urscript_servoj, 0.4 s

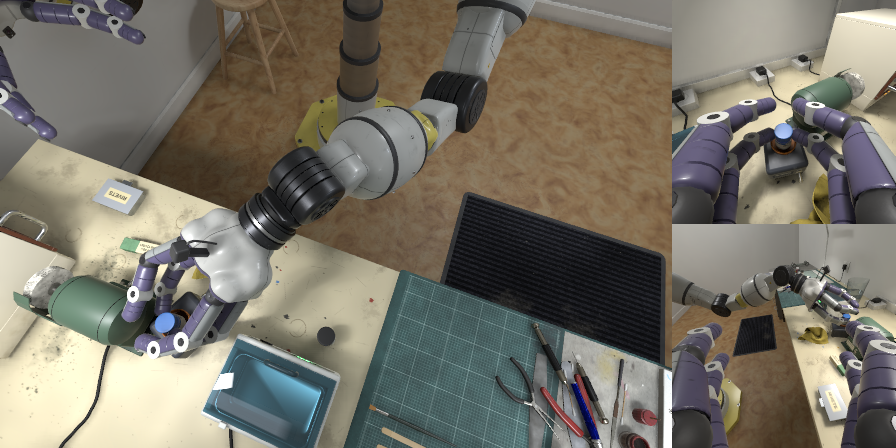R joints 36 37 0 99 -75 90 -130, 715 -324 275, 18 93 -33, 97 -22 -8, 202, tips 29 -117 235, 29 116 235, -29 116 235, -29 -116 235. L joints 50 -2 -27 71 -148 51 -101, 1055 -79 127, 71 -57 -42, -63 -78 0, 26, tips 29 26 235, 29 -26 235, -29 -27 235, -29 26 234. Torso joints 504. Camera 1024 222 682, -36 -12 -92, -29 96 -1
servoj([0.6218, 0.6459, -0.0075, 1.7340, -1.3090, 1.5651, -2.2604]) # right
rq_move(0) # right
set_thumb([0.029, -0.117, 0.235]) # right
set_index([0.029, 0.116, 0.235]) # right
set_middle([-0.029, 0.116, 0.235]) # right
set_ring([-0.029, -0.116, 0.235]) # right
servoj([0.8670, -0.0406, -0.4755, 1.2346, -2.5868, 0.8958, -1.7548]) # left
rq_move(223) # left
set_thumb([0.029, 0.026, 0.235]) # left
set_index([0.029, -0.026, 0.235]) # left
set_middle([-0.029, -0.027, 0.235]) # left
set_ring([-0.029, 0.026, 0.234]) # left
set_torso([0.504])

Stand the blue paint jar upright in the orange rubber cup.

servoj([0.8671, -0.0405, -0.4759, 1.2333, -2.5859, 0.8961, -1.7550]) # left
rq_move(198) # left
set_thumb([0.029, 0.036, 0.235]) # left
set_index([0.029, -0.036, 0.235]) # left
set_middle([-0.029, -0.026, 0.230]) # left
set_ring([-0.029, 0.027, 0.231]) # left
